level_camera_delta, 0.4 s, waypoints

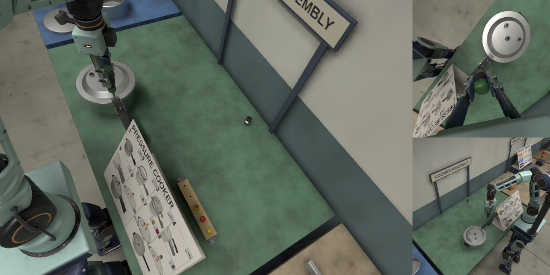R -234 597 538, 0 100 0, 7 0 100, 30. Base. Camera 1767, 9 86 50, 99 -10 0

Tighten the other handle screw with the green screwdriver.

R499502499500409500491 B500500500
